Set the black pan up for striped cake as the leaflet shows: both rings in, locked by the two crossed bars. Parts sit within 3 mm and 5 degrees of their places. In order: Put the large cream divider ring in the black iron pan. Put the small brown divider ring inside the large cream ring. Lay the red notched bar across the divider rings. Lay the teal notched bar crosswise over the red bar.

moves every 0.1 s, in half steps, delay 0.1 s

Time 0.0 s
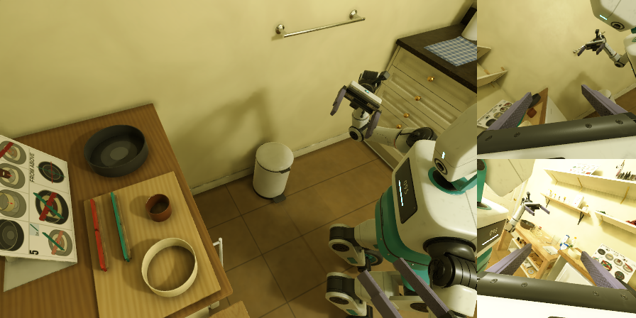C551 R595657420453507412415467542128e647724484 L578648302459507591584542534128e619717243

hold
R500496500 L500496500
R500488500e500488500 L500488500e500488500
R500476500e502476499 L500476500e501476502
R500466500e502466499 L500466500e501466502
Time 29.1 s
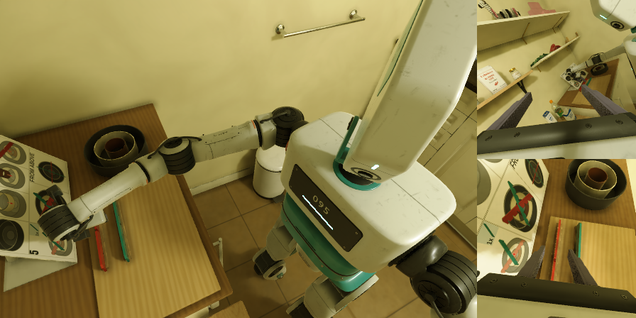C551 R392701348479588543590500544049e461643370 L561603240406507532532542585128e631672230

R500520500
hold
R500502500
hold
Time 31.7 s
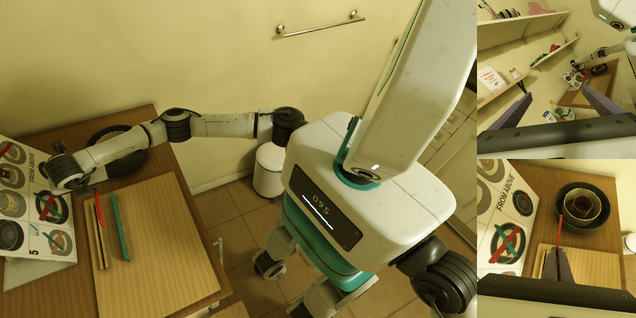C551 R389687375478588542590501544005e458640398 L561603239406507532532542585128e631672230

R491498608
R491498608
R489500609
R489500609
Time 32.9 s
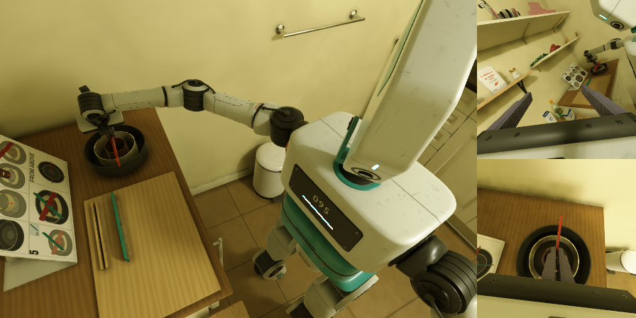C551 R383690432479588543590500544005e467640430 L561603240406507532532542585128e631672230

hold
R500500500
hold
R500502500
R499512498
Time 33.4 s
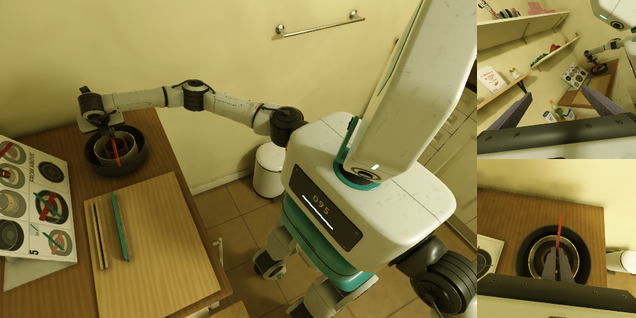C551 R383690432479588543590500544005e467640430 L561603239406507532532542585128e631672230

R499522498500498500500
R499526498
R500526500
R500518500
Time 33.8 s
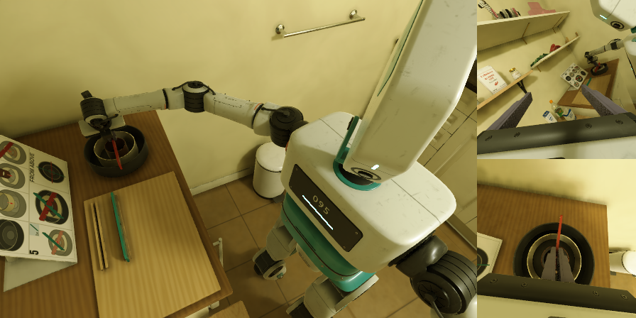C551 R383695432478588543589500545005e467641431 L561603240406507532532542585128e631672230

R500510500
hold
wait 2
R500502500502500499521
hold
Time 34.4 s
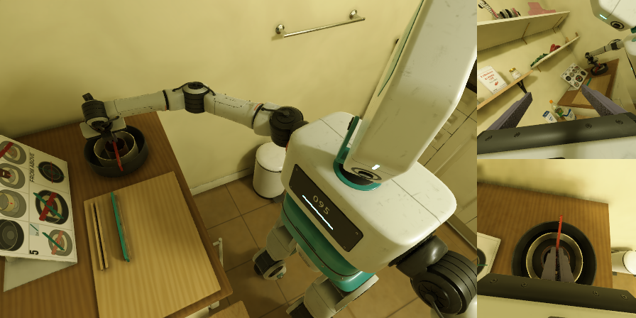C551 R383697432478588542589500545005e467642431 L561603239406507532532542585128e631672230

hold
R500502500500500500500
hold
hold
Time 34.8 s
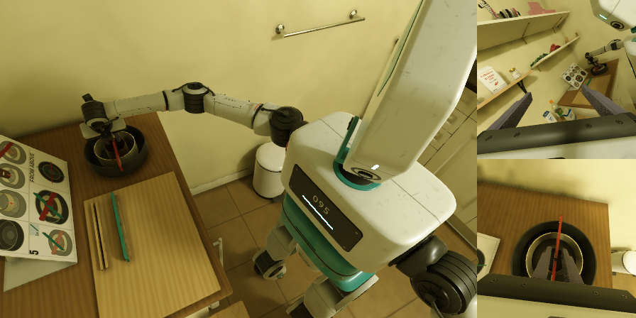C551 R383697432479588543589500545026e467642430 L561603239406507532532542585128e631672230

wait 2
R500468500
R502436495
R510430467
R518444438
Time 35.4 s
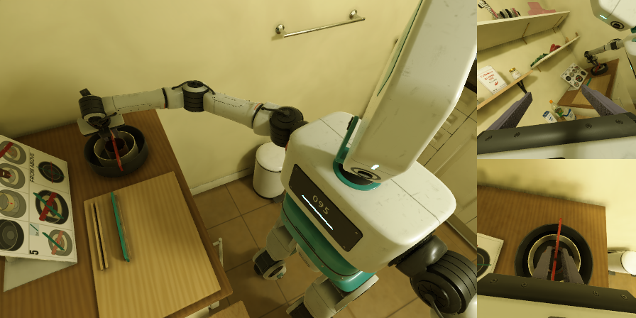C551 R383690432479588543589500545026e467640430 L561603240406507532532542585128e631672230

R523466417
R527484408
R529496402
R529500402
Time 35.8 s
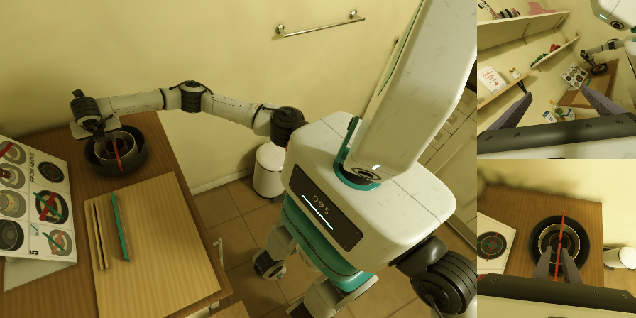C551 R388682415478588543589500545026e465639426 L561603239406507532532542585128e631672230

R530502404
R530502404e481492453
R529500402e482478451
R527498403e484470445 Le500498500
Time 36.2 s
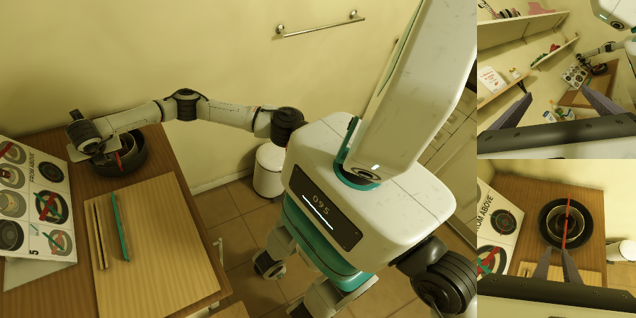C551 R395682393479588543589500545026e461639416 L561603240406507532532542585128e631672230

R529502402499502498500e489464442
R529504402e490466440
R528512405e492468436
R525526413e496474438
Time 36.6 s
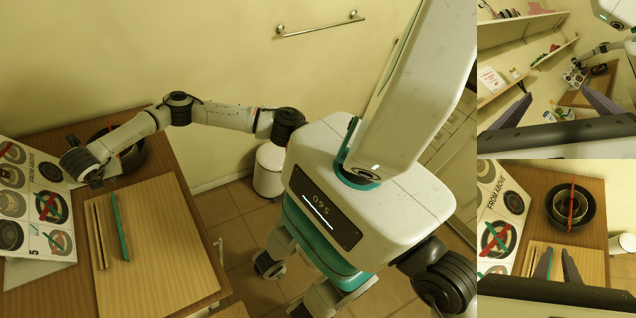C551 R401682372479588543590500544026e458632404 L561603239406507532532542585128e631672230

R519534439500500500500e497488454
R510536465e499498473
R504530486
R500514496
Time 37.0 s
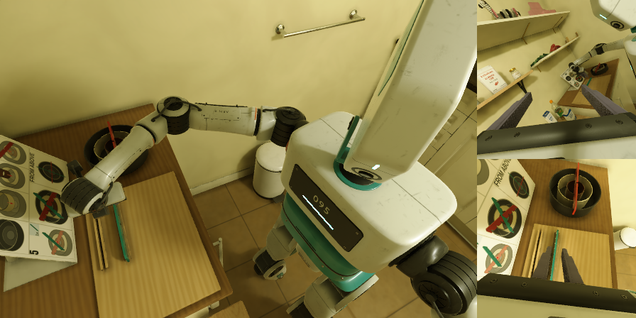C551 R406689358479587544590499544026e458628393 L561603239406507532532542585128e631672230

R501504497
hold
hold
hold
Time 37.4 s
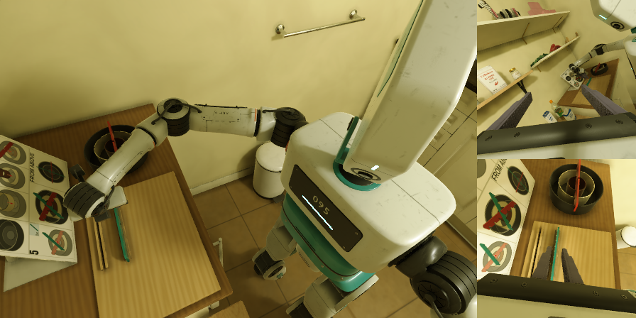C551 R406691357479588544590499544026e458629393 L561603239406507532532542585128e631672230

R498520501
R499540503
R499552503
R498552501
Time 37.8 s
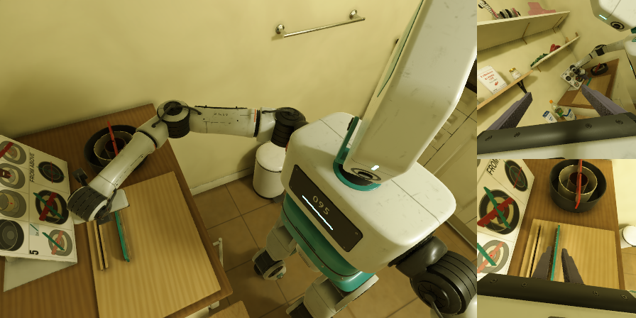C551 R406696358479588544590499544026e457631393 L561603239406507532532542585128e631672230

R500544500
R500532500
R500518500
R500508500
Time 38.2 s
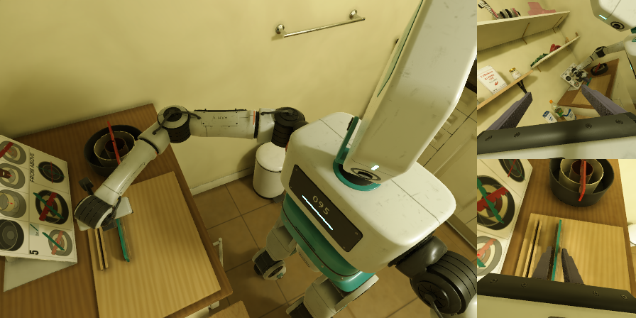C551 R405705358479588544590499544026e457636392 L561603239406507532532542585128e631672230

hold
hold
hold
R500500500498500501474
hold
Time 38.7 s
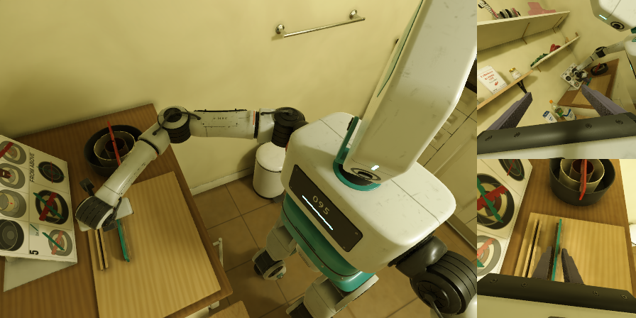C551 R406706358479588543590500544026e457636392 L561603239406507532532542585128e631672230

R500500500500500500500
hold
R500500500
hold
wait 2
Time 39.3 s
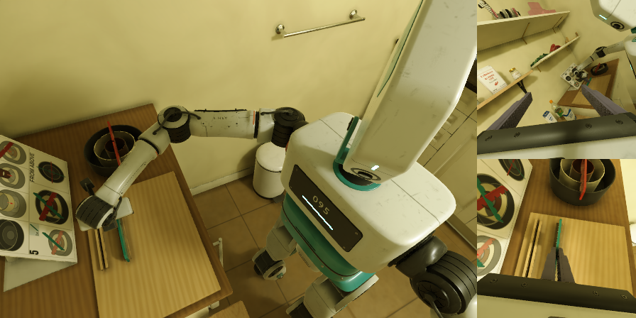C551 R405706358479588543590500544006e457636393 L561603239406507532532542585128e631672230

R500484500
R500464500
R497440504500498500500
R495424512500494500500
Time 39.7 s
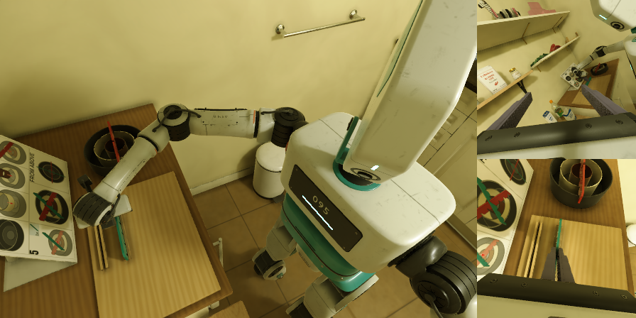C551 R405700358479588543590500544006e457634393 L561603239406507532532542585128e631672230

R490426524500482500500
R485440535500468500500
R479458546502464499500
R477474549502464499500
